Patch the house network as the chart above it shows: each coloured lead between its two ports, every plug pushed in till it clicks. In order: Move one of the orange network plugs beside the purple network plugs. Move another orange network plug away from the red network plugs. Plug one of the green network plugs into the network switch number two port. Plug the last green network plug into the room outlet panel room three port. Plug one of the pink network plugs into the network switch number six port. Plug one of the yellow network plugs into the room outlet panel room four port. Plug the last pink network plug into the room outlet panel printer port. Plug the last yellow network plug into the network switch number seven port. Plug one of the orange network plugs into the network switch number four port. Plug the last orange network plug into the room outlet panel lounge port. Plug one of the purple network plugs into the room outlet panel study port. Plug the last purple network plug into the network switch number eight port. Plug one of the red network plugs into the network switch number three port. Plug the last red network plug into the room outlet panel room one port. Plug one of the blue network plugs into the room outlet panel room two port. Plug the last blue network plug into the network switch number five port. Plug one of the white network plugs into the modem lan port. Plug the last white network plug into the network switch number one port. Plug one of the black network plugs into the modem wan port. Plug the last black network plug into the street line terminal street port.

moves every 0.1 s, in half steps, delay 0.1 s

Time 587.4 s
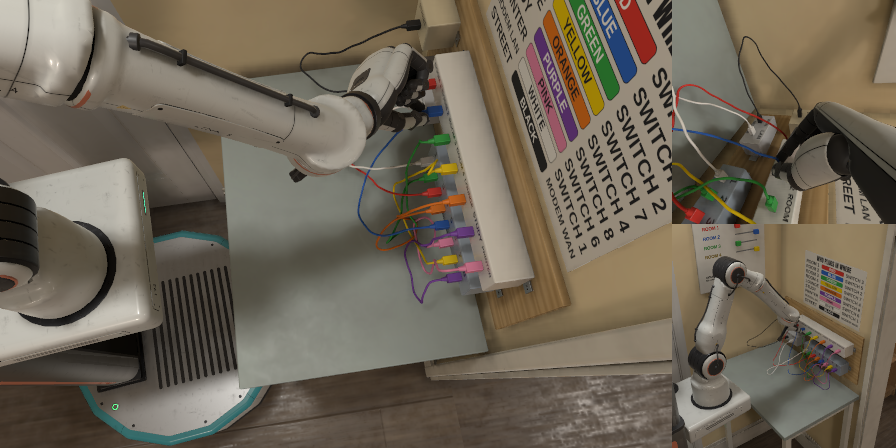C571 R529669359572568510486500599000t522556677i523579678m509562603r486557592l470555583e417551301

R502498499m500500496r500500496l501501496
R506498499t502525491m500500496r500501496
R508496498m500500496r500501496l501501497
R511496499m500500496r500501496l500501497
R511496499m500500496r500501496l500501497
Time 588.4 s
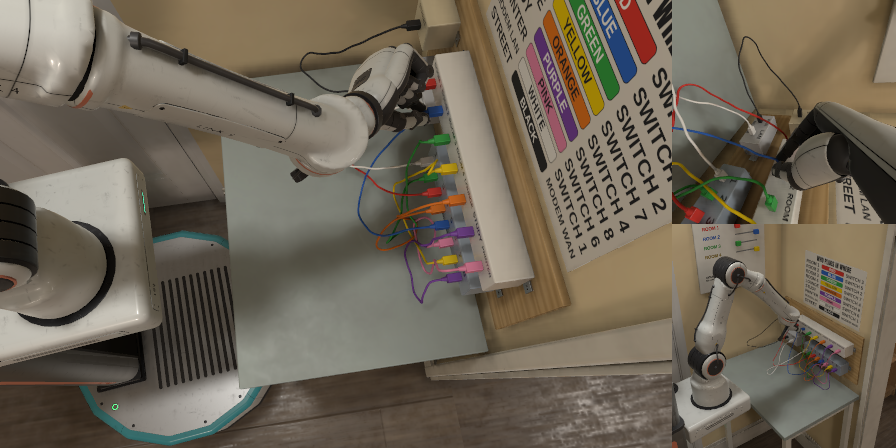C571 R529669359572569510486500599000t522556677i523577679m509563590r486559580l469559573e418552301

R502498499t502523492i504479492m500501499r500502499l500501499
R497498499t502522492i504480492l500501500
R497498499t501515494i502486494m500500503r500500502l501499502
Rt500502498i500498498m500495507r500499505l501499505
Rt499493499i498506499m500498513r500497512l501497510
Rt500492500i499507500m500499507l501498506
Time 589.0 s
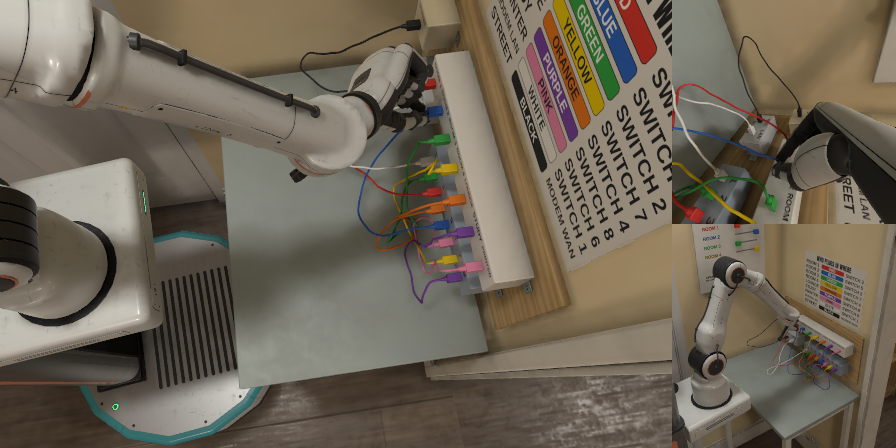C571 R529669359572568510486500599000t521555677i523578678m509561595r486560584l469558576e417551301

Rt500492500i499508500m500500504l500499503
Rt500496501i499504501m500500503r500500503l500500502
Rt500499500i500501500r500500502
Rt500501500m500500503l500500502
Ri500499500m500501502l501499502
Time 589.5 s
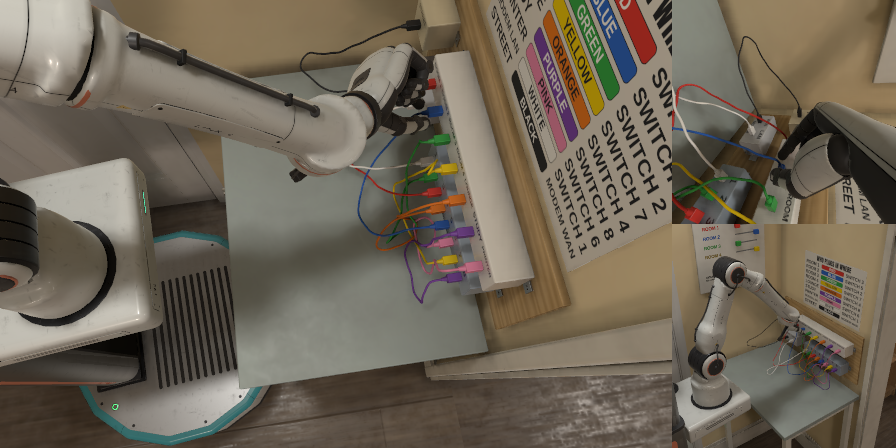C571 R529668359572568510486500599005t521547677i522585678m509561603r486558593l469556583e417551301

hold
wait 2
R496492497
R495484496
R492472489
R491466480
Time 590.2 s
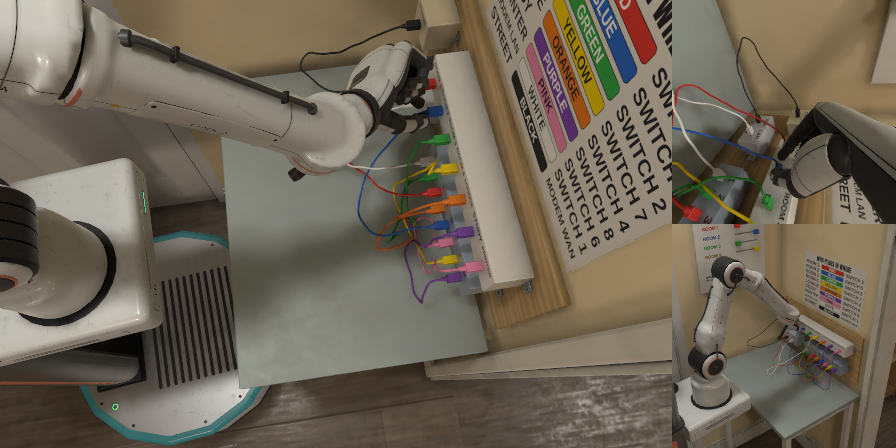C571 R529666358573568510486500599005t521548677i522585678m509562605r486558594l470555584e416551301

R498468462
R505480450
R510492447
R509504454
R508510473498500501500
